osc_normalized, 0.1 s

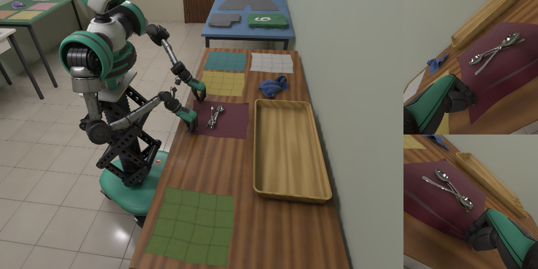R 402 -76 796, 4 1 -100, 100 2 4, 0, tips 15 40 125, 21 50 126, 4 48 126, -13 47 122, -28 49 109. L 398 167 795, 4 0 -100, -100 -2 -4, 0, tips 14 -46 125, 22 -51 126, 4 -48 125, -12 -47 122, -28 -49 109. Base. Camera 669 -1104 1680, -15 73 -66, 98 18 -3

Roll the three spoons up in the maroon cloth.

[0.004, 0.001, 0.007, 0.000, 0.000, 0.000, 1.00, 0.000, 0.000, 0.000, 0.000, 0.000, 0.000, 0.000, 0.000, 0.000, 0.000, 0.000, 0.000, 0.000, 0.000, 0.000, -0.005, -0.002, 0.017, 0.005, -0.009, 0.000, 1.00, 0.000, 0.000, 0.000, 0.000, 0.000, 0.000, 0.000, 0.000, 0.000, 0.000, 0.000, 0.000, 0.000, 0.000, 0.000, 0.000, 0.000, 0.000]
